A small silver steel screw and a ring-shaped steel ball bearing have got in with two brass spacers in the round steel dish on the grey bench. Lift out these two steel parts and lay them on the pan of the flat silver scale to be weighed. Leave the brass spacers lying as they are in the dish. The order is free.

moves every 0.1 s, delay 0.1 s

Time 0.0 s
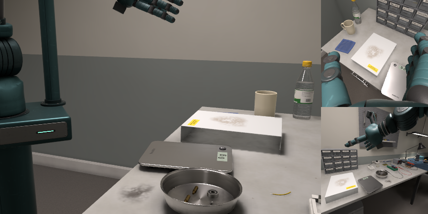C513 R505482476588544520523498403126t500424645i535574647m512574647r488574647l465574647

hold
Ri500503499l500503499
Ri500511495l500511495
Ri500517491l500517491
Ri500519489l500519489
Ri500514491l500514491
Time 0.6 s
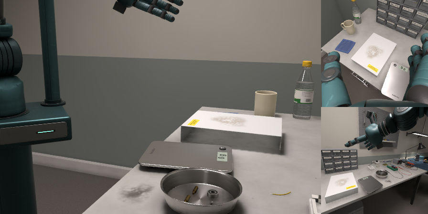C513 R505482476588544520523498403126t500424645i535585641m512574647r488574647l465585641

Ri500512491l500512491
Ri500509493l500509493
hold
Ri500504497l500504497
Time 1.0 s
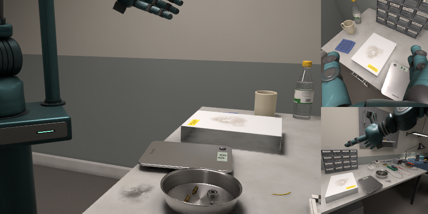C513 R505482476588544520523498403126t500424644i535600631m512574647r488574647l465600631

R501500496t500504500m500496500r500496500
R502501489499500501500t500507500m500493500r500493500
R504502480497500504500t500510500m500490500r500490500
R506504472495500507500t500511500m500490500r500490500
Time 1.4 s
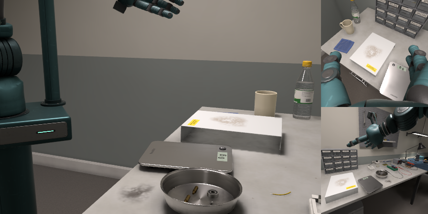C513 R505482473587545519523498403121t500429645i535603629m512568647r488568647l465603629

R508505469494501510500t500510499m500490499r500490499
R507506470493501513500t500508499m500489499r500489499
R506506474492501514500t500506500m500489500r500489500
R506506477491502514500t500506500m500489500r500489500
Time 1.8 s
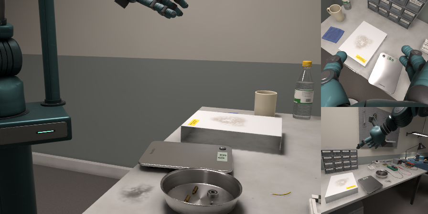C513 R508484461579560514523493403098t500439645i535603629m512555646r488555646l465603629

R506506479491502514500t500507499m500489498r500489498
R506506480491502514500t500508499m500488493r500488493
R505507480491502513500t500509499m500489489r500489489
R506507481491501513500t500510499m500489486r500489486
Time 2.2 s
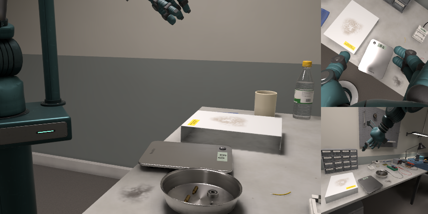C513 R510487452566575504523485404077t500445645i535603629m512540643r488540643l465603629

R506509481491501514500t500510496m500490490r500490490
R506510480491501514500t500511493m500490494r500490494
R506511479490501513500t500511490m500490498r500490498
R506513476490501513500t500510488m500489500r500489500
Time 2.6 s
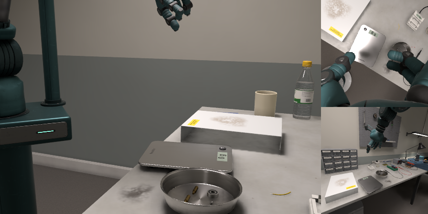C513 R512491443550586493526478406053t500457641i535603629m512528631r488528631l465603629

R507517472491500511500t500510489m500495500r500495500
R508521467492499508500t500510493m500495500r500495500
R508525464493498505500t500508497
R508527464494498503500t500507500
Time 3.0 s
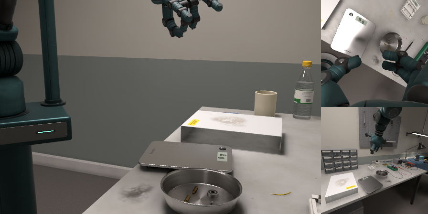C513 R514499431537591483530471409033t500469628i535603629m512520631r488520631l465603629

R508529464495497501500t500507500
R507529466496497501500t500507500
R507531467496497501500t500506500
R507532468496497500500t500501500m500499500r500499500
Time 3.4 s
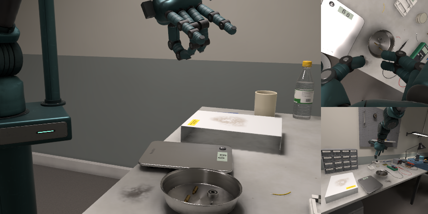C513 R517511416535591479535466413025t500475629i535603629m512518630r488518630l465603629

R506533469497497502500t500502498i500498502m500497499r500497499l500498502
R506535470499497504500t500502500i500499500m500500501r500500501l500499500
R507535472502497507500t500502499m500499500r500499500
R506535474504497510500t500502500i500501499m500501500r500501500l500501499
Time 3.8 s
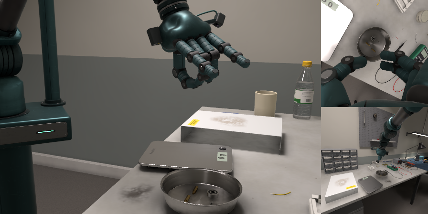C513 R520525403533592478540466415021t500478628i535601631m512517631r488517631l465601631

R506533476506497513500i500504496m500501500r500501500l500504496
R506531480508498514500i500504496l500504496
R505532481509498514500t500501500i500504497l500504496
R505534482509498513500i500503498l500503498
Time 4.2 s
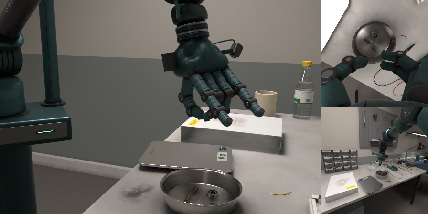C513 R522539394516598489548482414021t500479628i535600632m512518631r488518631l465600632

R504535484507499511500i500503497l500502498
R504532487506499508500i500501499l500503497
R503525491504499505500i500501499
R501521493l500501499
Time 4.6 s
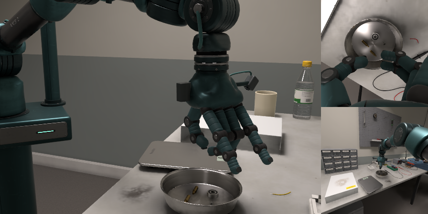C513 R523552388502600499551499414021t500479628i535601631m512518631r488518631l465602630

R501512497500500501500
R500506498
R501501500
hold
